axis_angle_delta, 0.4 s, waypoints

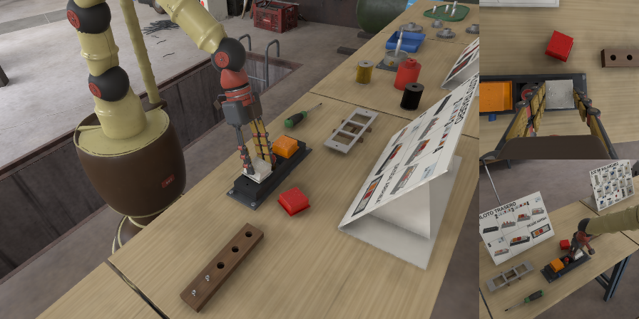R 619 30 83, 32 -11 -94, -1 -99 11, 52. Base. Camera 1005 -461 628, -51 56 -65, 78 62 -8

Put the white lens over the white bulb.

position: 0.4 0.4 -0.2; rotation: 0.82 -0.58 0.01 0.4; gripper: 4.2
base: 0.0 0.0 0.0
